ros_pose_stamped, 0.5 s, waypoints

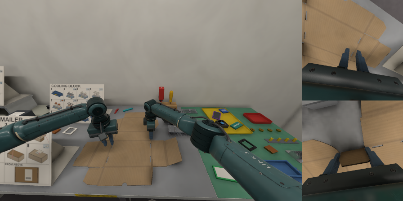R 582 5 34, 1 -1 -100, -100 -2 -1, 69. L 435 208 125, 1 0 -100, -23 97 0, 20. Base. Camera 119 1 544, 86 1 -50, 1 -100 0
right_pose: {position: {x: 0.5815, y: 0.0050, z: 0.0337}, orientation: {x: 0.713, y: -0.701, z: 0.005, w: 0.000}}
right_gripper: {position: 0.0692}
left_pose: {position: {x: 0.4346, y: 0.2077, z: 0.1250}, orientation: {x: -0.114, y: 0.993, z: -0.001, w: 0.004}}
left_gripper: {position: 0.0196}
base: {forward: 0.0000, left: 0.0000, turn_left: 0.000}

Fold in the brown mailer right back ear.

right_pose: {position: {x: 0.5822, y: -0.0180, z: 0.0355}, orientation: {x: 0.744, y: -0.668, z: 0.002, w: 0.003}}
right_gripper: {position: 0.0652}
left_pose: {position: {x: 0.4339, y: 0.2067, z: 0.1258}, orientation: {x: -0.114, y: 0.993, z: -0.001, w: 0.004}}
base: {forward: 0.0000, left: 0.0003, turn_left: 0.000}
